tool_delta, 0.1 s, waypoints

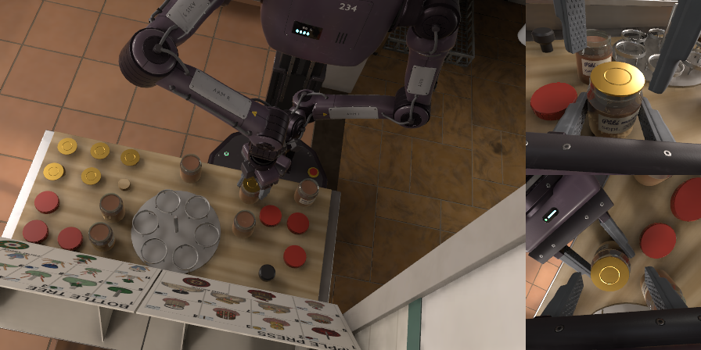R 142 1235 573, 0 100 0, 46 0 -89, 74. L 138 1300 577, -47 34 -81, -87 0 50, 57. Base. Camera 2227, 12 90 43, 99 -13 0

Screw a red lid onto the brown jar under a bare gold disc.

R518520481500500445500 L500500500500500499487 B500500500
